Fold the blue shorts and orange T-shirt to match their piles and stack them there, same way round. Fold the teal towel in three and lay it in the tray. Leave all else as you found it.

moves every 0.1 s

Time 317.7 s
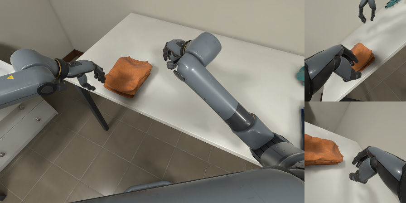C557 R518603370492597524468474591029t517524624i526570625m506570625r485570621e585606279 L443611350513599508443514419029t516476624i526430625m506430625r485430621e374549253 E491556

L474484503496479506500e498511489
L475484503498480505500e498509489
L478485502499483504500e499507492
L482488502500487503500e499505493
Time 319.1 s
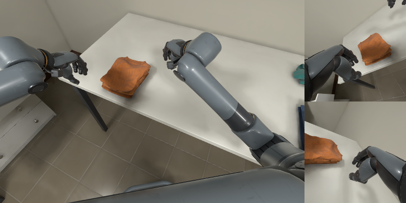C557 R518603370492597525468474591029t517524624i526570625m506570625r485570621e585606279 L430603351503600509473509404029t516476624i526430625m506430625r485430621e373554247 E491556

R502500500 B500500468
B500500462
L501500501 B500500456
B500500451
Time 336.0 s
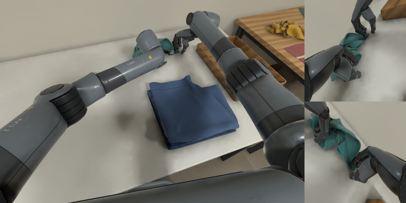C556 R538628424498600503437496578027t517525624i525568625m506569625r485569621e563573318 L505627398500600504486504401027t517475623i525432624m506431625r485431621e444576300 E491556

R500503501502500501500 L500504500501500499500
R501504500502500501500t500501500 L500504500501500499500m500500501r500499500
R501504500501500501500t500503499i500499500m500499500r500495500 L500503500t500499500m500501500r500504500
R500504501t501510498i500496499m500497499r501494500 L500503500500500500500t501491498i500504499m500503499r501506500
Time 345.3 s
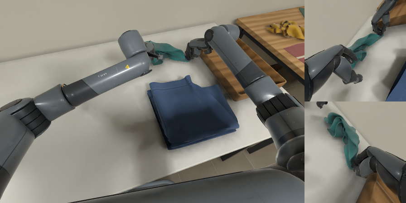C556 R552629408495600507437492577000t516550619i524556623m506555623r487552621e587587300 L497614382503599513478513403050t517487623i527420625m506420625r484420621e420581293 E491556

R504505496
hold
hold
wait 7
R503500497t505518490i499484493m500494498
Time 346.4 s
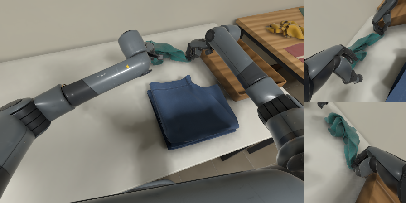C556 R552629407495600506437492577000t516550619i524556623m506555623r487552621e588587300 L497614382503599513478513403050t517487623i527420625m506420625r484420621e420581293 E491556

R504496495t503507496i499491496m500497499r500503500
R504492495t501491503i500500499m500503501r499506500
R503488496t501485504i500504501m500504501r499507500
R503485497500499500500t500481504i501509502m500510502r499509500
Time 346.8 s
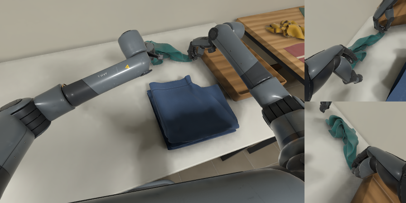C557 R554625405496600506437493577002t517539622i525558624m506558624r486559621e590587298 L497614382503599513478513403050t517487623i527420625m506420625r484420621e420581293 E491556

R502485497500498500500t500490502i500504501m500504501r500504500
R501486497499498500500t500491501i501507500m500507500r499507500
R502487497499498500500t500497500i500501500m500501500r500502500
R501487498499498500500t500493500i501507500m500506500r499506500
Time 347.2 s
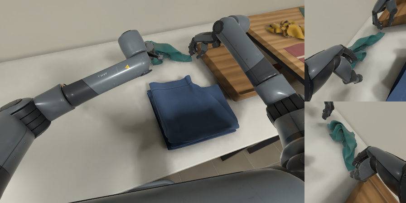C557 R555619403496600505434494575019t517529623i525565625m506565625r486565621e592585298 L497614382503599513478513403050t517487623i527420625m506420625r484420621e420581293 E491556

R501489499499498500500t500489500i501510500m500510500r499510500
R501493500t500485500i501515500m500515500r499514500
Rm500511500
hold
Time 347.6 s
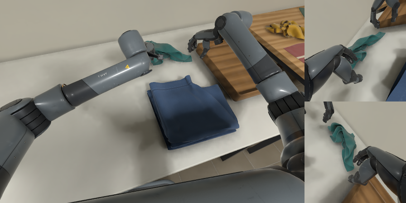C557 R555617403496600504433494574048t517515624i527579625m506579625r485579621e592583299 L497614382503599513478513403050t517487623i527420625m506420625r484420621e420581293 E491556

hold
hold
hold
R499500499
R499499499
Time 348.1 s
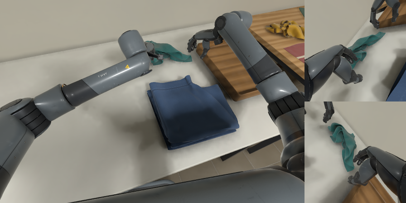C557 R555617403496600504433494574050t516513623i527580625m506580625r484580621e592583299 L497614382503599513478513403050t517487623i527420625m506420625r484420621e420581293 E491556

hold
hold
hold
R498500504500504500500t500501500i500499500m500499500
R496500508499508499500t500502500i500498500m500498500r500499500
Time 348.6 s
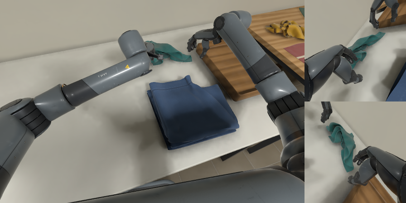C557 R554617404496600504437494577050t517514623i527580625m506580625r484580621e592583299 L497614382503599513478513403050t517487623i527420625m506420625r484420621e420581293 E491556

R494500509499510499500t501505500m500499500
R494500509499511499500t500502500i500498500m500498500r500498500
R495501509498511499500t500505500i500497500
R495500509498512499500t501510498i500494499m500496499r500497500
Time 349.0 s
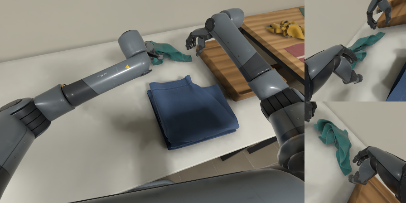C557 R552617408498600501450498587042t517518623i526577625m506578625r485578621e588583302 L497614382503599513478513403050t517487623i527420625m506420625r484420621e420581293 E491556

R495501508498513499500t500502500i500498500m500499500
R495501508499513499500t500506500i500496500m500497500r500498500
R496502507499513499500t499496501i500501501m500499501
R497502507498513499500t500498500i500499500m500498500r500498500
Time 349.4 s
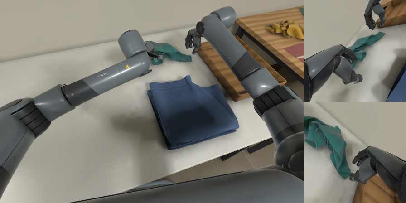C557 R551617412499600499469500595036t517522623i526574625m506575625r485576621e584584304 L497614382503599513478513403050t517487623i527420625m506420625r484420621e420581293 E491556

R496501506498513499500t500497500
R497502504498513499500t500501500i500498500m500498500r500498500
R498503503498513499500t500504500i500498500m500499500r500498500
R499503502498513498500t500501500i500499500m500498500
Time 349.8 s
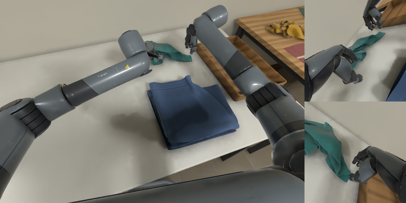C557 R549619414500600496489504599033t517523623i526572625m506573625r485573621e580584307 L497614382503599513478513403050t517487623i527420625m506420625r484420621e420581293 E491556

R500504501499510498500t500504500i500497500
R499507501500505500500t500499500i500501500
R500511500500502500500i500501500
R500515499i500501500
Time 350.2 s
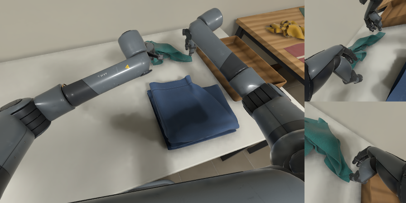C557 R549622414500600495496505600033t517522623i526572625m506572624r485573621e578585307 L497614382503599513478513403050t517487623i527420625m506420625r484420621e420581293 E491556

R500516500
R500515500
R500509500
hold
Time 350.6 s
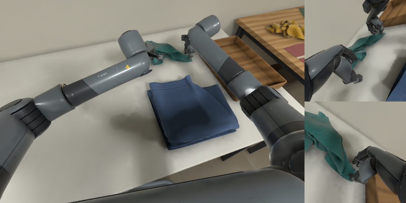C557 R549628414501600495496505600033t517522623i526572625m506572624r485573621e577586306 L497614382503599513478513403050t517487623i527420625m506420625r484420621e420581293 E491556

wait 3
R500501500
R500503499
R499504499
R499503500
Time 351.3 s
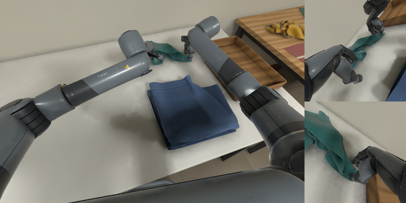C557 R549628414501600495496505600033t517522623i526572625m506572624r485573621e577587306 L497614382503599513478513403050t517487623i527420625m506420625r484420621e420581293 E491556

R500503500
R500503500
R501503499t500502500i500499500r500495500
Rt501510498i500495499m500497499r501493500
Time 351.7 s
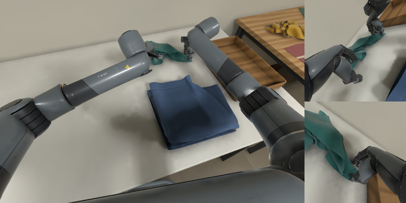C556 R549629414501600496496504600034t517522623i526572625m506572624r485572621e577587306 L497614382503599513478513403050t517487623i527420625m506420625r484420621e420581293 E491556

R501503498t501518496i499490498m500495499
R500503497t503527492i499484496m500492498
Rt503527489i499484495m500491497r500498500
R501502498t502520492i499487496m500491498r500496500
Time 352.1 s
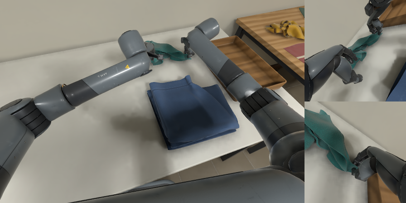C557 R549630413500600495496505600004t518542619i525562623m506563622r486565621e577587305 L497614382503599513478513403050t517487623i527420625m506420625r484420621e420581293 E491556

Ri499486496m500493499r500496500
R501502498t502516493r500496500
R501503498t502518492i499483495m500494499r500496500
R501503497t502517492r500496500
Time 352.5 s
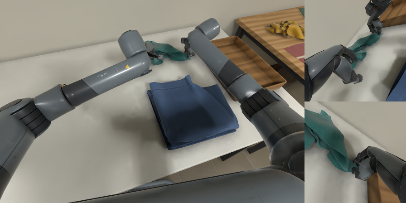C557 R549629413500600496496504600001t518543619i525562624m506559622r486561621e578588305 L497614382503599513478513403050t517487623i527420625m506420625r484420621e420581293 E491556

Rt503519491i498481494m500494498r500496500
R500504497m500494498
R500504497t503521490i498480493m500493498r500498500
Rt503522489i498480492r500498500
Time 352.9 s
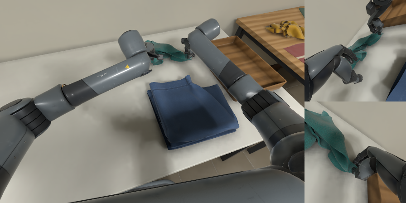C556 R549629412500600496496504600000t518543620i525561625m506558623r487556621e579588304 L497614382503599513478513403050t517487623i527420625m506420625r484420621e420581293 E491556

R501503497t503523489m500493497r500498500
Ri498479492m500492497r500498500
R501504498
hold
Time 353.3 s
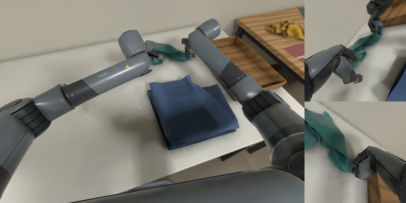C556 R549629411500600496496504600000t518543620i525561625m506557624r487554621e579589304 L497614382503599513478513403050t517487623i527420625m506420625r484420621e420581293 E491556

Rt503524488i498478491r500499500
R500503498m500492496
hold
Rt503525488
hold
Rr500499500
Ri498477491m500491496
R500502500 L497499498
R500499500500499500500t503525487 L493495493500501500500e488497496
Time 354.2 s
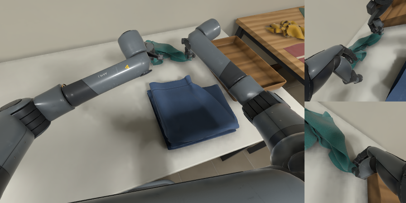C557 R549629411500600496496504600000t518543621i525561625m506557624r487552621e579589304 L496613381503599513478513403050t517487623i527420625m506420625r484420621e419581293 E491556

R499495500r500499500 L489492489501502500500
R498492500501499500500i498476490 L488491487
R497490500502499500500 L487491486500501499500
R497490499502498500500m500491496 L487490486500502499500
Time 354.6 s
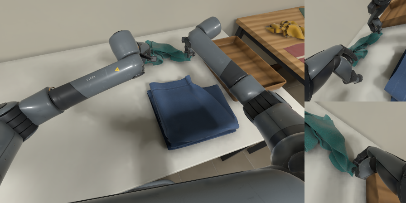C557 R548626411500600497494503600000t518543621i525561625m506557624r487552621e580588303 L491610376504599514476515404050t517487623i527420625m506420625r484420621e412581289 E491556

R497489499502498500500 L486491485501502500500
R496489500502499500500 L485491485501502500500
R495488500502498500500 L485490486500502500500
R495487500502498501500 L484490486500502500500
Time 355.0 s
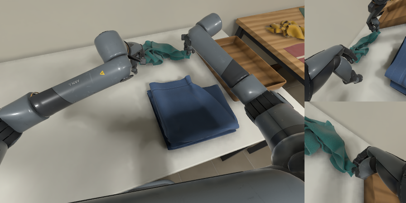C557 R547622411500600500491500600000t518543621i525561626m506556624r487551621e581588303 L485606370505599515473516405050t517487623i527420625m506420625r484420621e404581284 E491556

R494487499502498501500 L483491485501502500500
R494487499502498500500 L483491485501502500500
R493487499502498500500 L482491486501502500500e481492486
R493486499502498500500 L481491486500502500500
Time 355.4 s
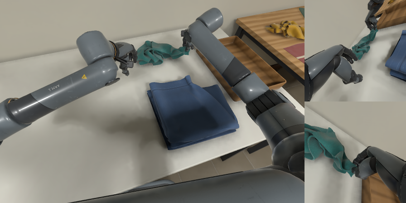C557 R544616411500600504489496599000t518543621i525561626m506556624r487551621e581587303 L477602363506598517470518406050t517487623i527420625m506420625r484420621e396579278 E491556

R493486498502497501500t504526487m500491496 L481492486500502500500
R492485498503496501500 L481492486501503500500
R492485498504496501500 L480492486501503500500
R491484498504496501500m500490495 L480492486501503500500
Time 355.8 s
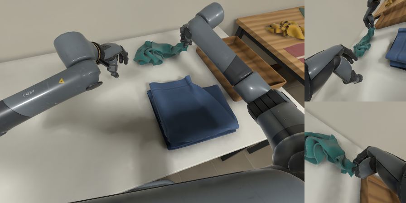C557 R540609410498600508483492598000t518544621i525561626m506557624r487551621e582587303 L468598357506598518467519408050t517487623i527420625m506420625r484420621e387576269 E491556

R490484498504496501500r500499500 L480492486501503499500
R489483498504496501500 L479493487501502499500
R488483497504496501500 L479493487501502500500
R488483497504496501500 L480493487501503500500
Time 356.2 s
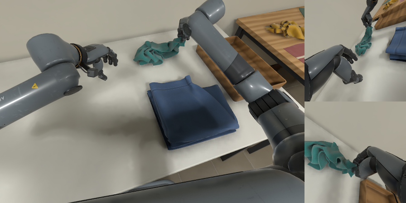C557 R536602409496599514478485596000t518544621i525562626m506557624r487551621e582587303 L459595352508598520464521409050t517487623i527420625m506420625r484420621e380571259 E491556

R488483497504496502500 L480493487501503499500
R487483497504496502500 L480493488501503499500
R487484497503497501500 L480494489501502500500
R487484497503497501500 L480494489501502500500e489476475
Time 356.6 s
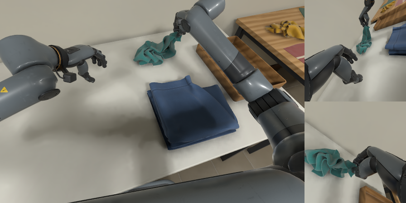C557 R530595408494598519473480594000t518544621i525562626m506557624r487551621e582586304 L451592347510597521460523411050t517487623i527420625m506420625r484420621e374564248 E491556

R487484496503496501500 L481495489500503500500
R487483496504496501500 L482495490500503500500
R487483497504497501500 L482495491501502499500
R487485497503497501500 L482496491501502499500
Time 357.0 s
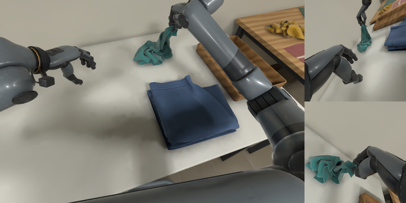C557 R524587407491597524468474591000t518544621i525562626m506557624r487551621e581585305 L441589342511597522457525413050t517487623i527420625m506420625r484420621e371552237 E491556

R487486496503497501500 L483497491501502500500
R487486497503497501500 L483497492501502500500
R491489498 L488497494
R496495499501499500500 L495498498
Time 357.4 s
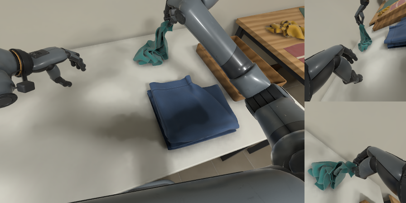C557 R519581406489595528465470589000t518544621i525562626m506557624r487551621e580584307 L434588339512596523455526415050t517487623i527420625m506420625r484420621e371539230 E491556

R499499500 L499500500
hold
hold
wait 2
L500499499
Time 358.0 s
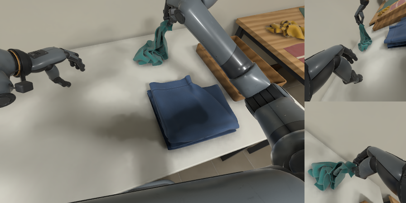C557 R518581406489595528465470588000t518544621i525562626m506557624r487551621e580584307 L434588339512597523455526415050t517487623i527420625m506420625r484420621e371539229 E491556

hold
hold
L500500499
hold
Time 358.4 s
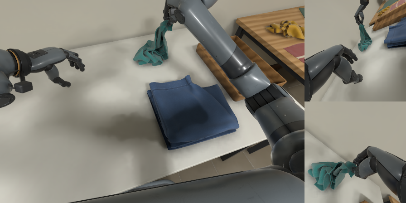C557 R518581406489595528465470589000t518544621i525562626m506557624r487551621e579584306 L434588338512597523455526415050t517487623i527420625m506420625r484420621e372538229 E491556

hold
R500497499e502496500 L500497500
R500493499e502491500 L500493500e500493500
R500489500e501488500 L500489500e500489500
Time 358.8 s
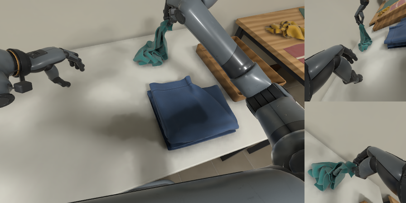C557 R518581406489595528465470588000t518544621i525562626m506557624r487551621e580584306 L434588338512597523455526415050t517487623i527420625m506420625r484420621e372538229 E491556

R500486500e500485500 L500485500e500485500
R500481500e500481500 L500481500e500481500
R500477499e500478501 L500478499e500478500
R500474499e500477502 L500475499e501475499
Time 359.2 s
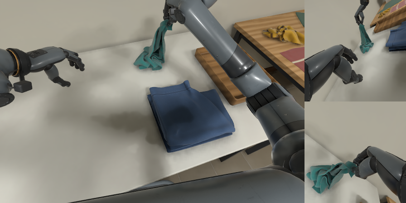C557 R518581406489595528465470589000t518544621i525562626m506557624r487551621e580583307 L434587338512597523455526415050t517487623i527420625m506420625r484420621e372537229 E491556

R500475500e500478502 L500475499e501476500
R500478500e500480501 L500478500e500479500
R500482500e500482500 L500482500e500482501
R500483500e500482499 L500483500e500483501
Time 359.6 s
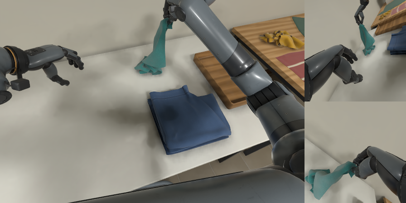C557 R518579406489595528465470589000t518544621i525562626m506557624r487551621e580582307 L434586338512597523455526415050t517487623i527420625m506420625r484420621e372535229 E491556

R500480500e500480500 L500480500e500480500
R500479500e500480500 L500479500e500479500
R501480499e500481500 L500481500e500481500
R501481499e500481499 L500482500e500482500
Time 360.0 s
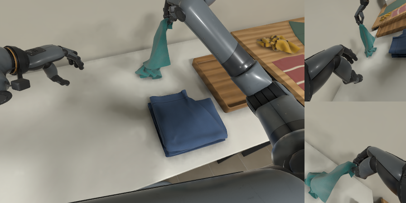C557 R518579406489595528465470589000t518544621i525562626m506557624r487551621e580582307 L434586338512597523455526415050t517487623i527420625m506420625r484420621e372535229 E491556

R500480500e500480500 L500480500e500480500
R500480500e500480500 L500480499e500480500
R500479500e500479500 L500479499e500479500
R500478500e500478500 L500478500e500478500
